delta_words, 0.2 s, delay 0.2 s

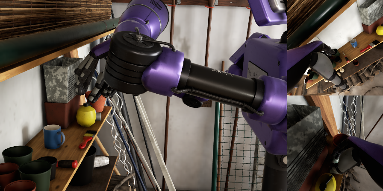R -286 531 1942, -54 81 -22, -1 26 97, 36, tips 26 51 218, 41 113 219, 11 113 219, -17 70 116, -37 68 105. L -121 308 1264, 0 100 0, 100 0 -7, 168, tips 26 18 216, 37 -182 218, 7 -183 219, -22 -184 213, -49 -181 180. Camera 657, 1 25 97, 100 -3 0

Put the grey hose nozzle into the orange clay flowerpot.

R left 13 down 33 near 6 cw 1 close 7t500505499i500498499m500498499r500500499l501500499 L right 0
